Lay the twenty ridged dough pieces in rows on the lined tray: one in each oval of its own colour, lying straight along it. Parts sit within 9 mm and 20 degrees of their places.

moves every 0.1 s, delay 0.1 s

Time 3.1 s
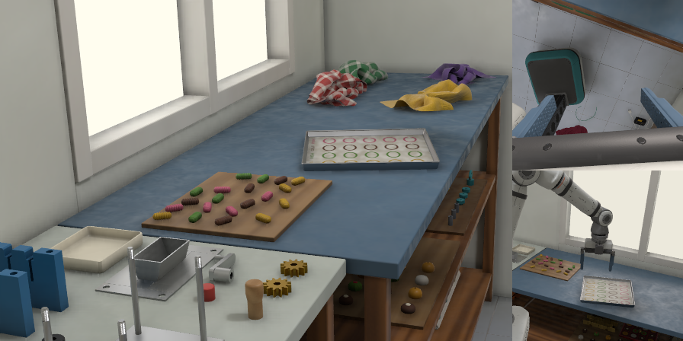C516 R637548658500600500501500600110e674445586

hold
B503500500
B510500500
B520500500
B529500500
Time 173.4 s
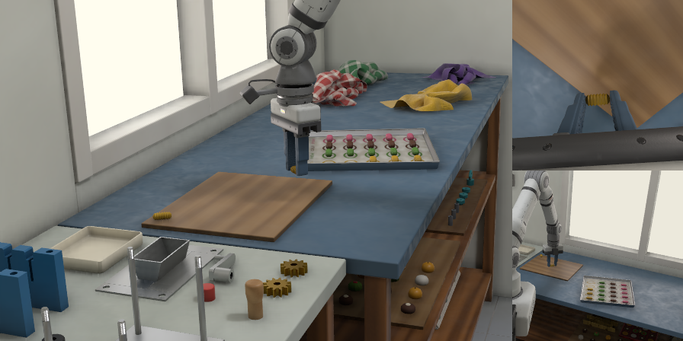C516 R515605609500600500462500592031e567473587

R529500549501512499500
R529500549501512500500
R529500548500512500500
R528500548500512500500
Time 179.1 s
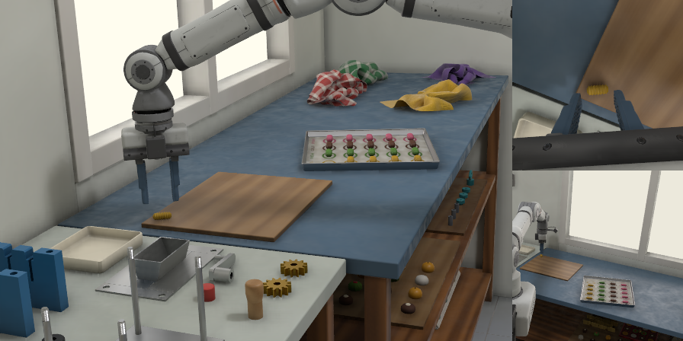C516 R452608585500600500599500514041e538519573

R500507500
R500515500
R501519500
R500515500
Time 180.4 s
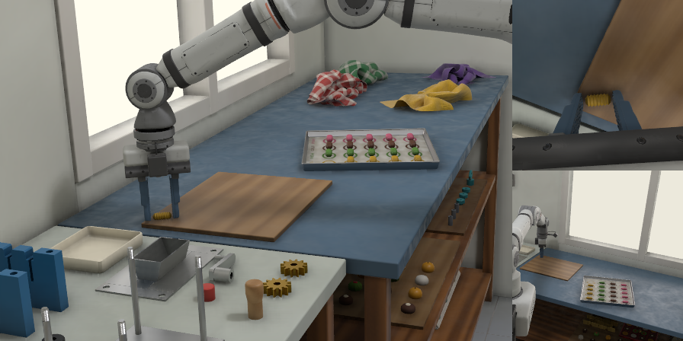C516 R452616585500600500599500514038e537524573

R501499500500500500497
hold
R500500500500500500497
hold
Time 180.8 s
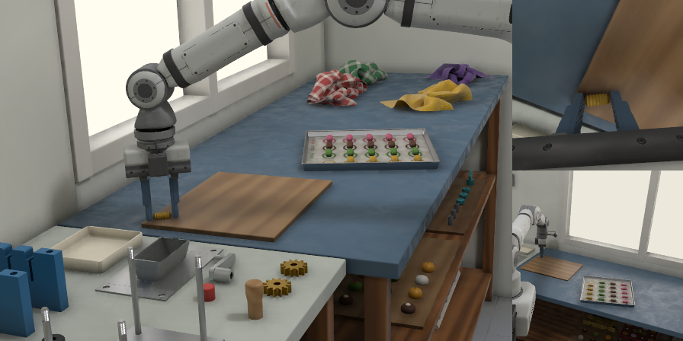C516 R452616585500600500599500514033e538523573

R500500500
hold
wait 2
R500490500
R502480501
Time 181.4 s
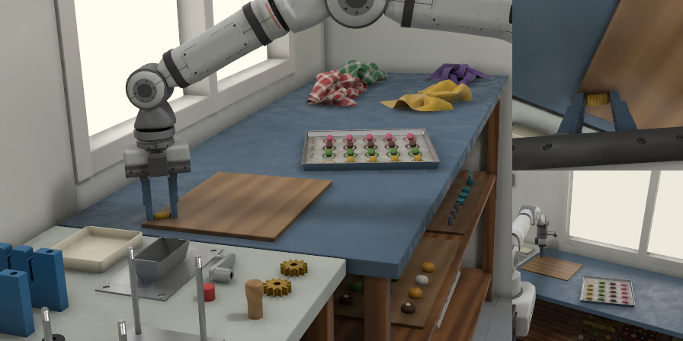C516 R452616585500600500599500514032e537523573

R509474508500495501500
R519477517500490501500
R530482528500485500500
R537487535500483499500
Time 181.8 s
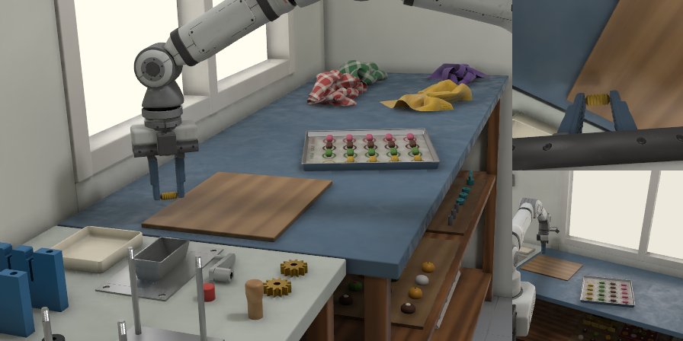C516 R456608588500600500598501520032e540513575

R542492539500482500500
R543496539500482500500
R543499539500482500500
R542500539500482499500
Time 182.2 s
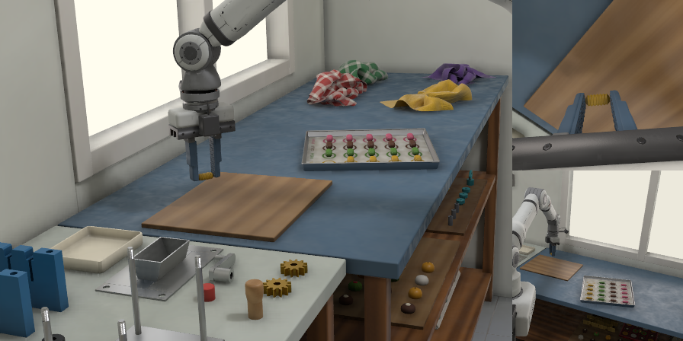C516 R473604606499600500589501546032e548498583

R543500539500481499500
R543499539500481500500
R543499539500482500500
R543499540500482500500
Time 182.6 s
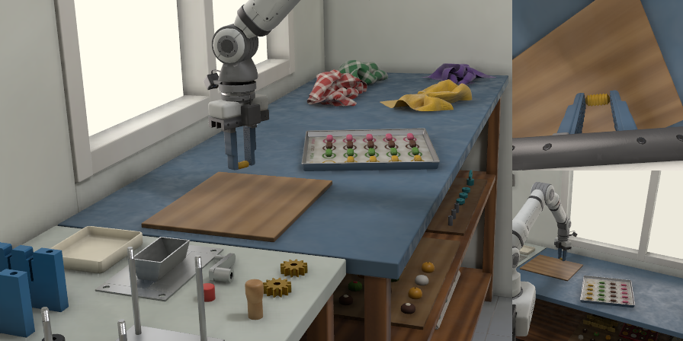C516 R490604622499600500574501568032e556489592

R543500539501482499500
R542500539501481500500
R542500539500481500500
R543500539500482500500
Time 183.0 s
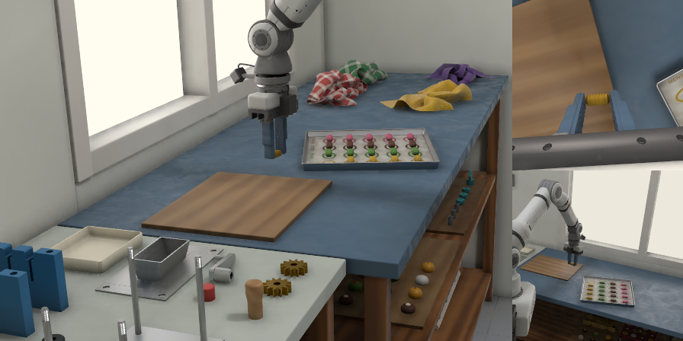C516 R506605638499600500554500584032e564484601

R543502539500482499500
R542505538500482499500
R540510537500481500500
R537515534500482500500
